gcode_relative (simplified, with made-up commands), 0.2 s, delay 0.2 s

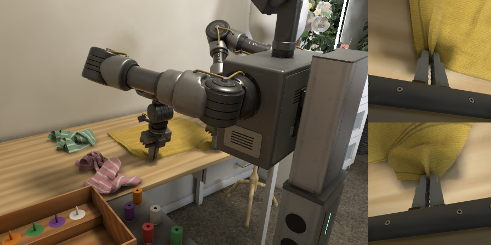R 342 -118 799, 17 -2 -99, -17 -98 -1, 4. L 459 133 796, 25 -4 -97, -17 -99 0, 6. Base. Camera -342 852 1392, 61 -69 -39, -74 -68 4

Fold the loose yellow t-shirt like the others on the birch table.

T1 G91 G1 X8.5 Y-1.3 Z13.9 A0.4 B0.9 C0.0 S2.0
T2 G91 G1 X3.6 Y0.2 Z6.1 A0.1 B1.6 C0.0 S7.5
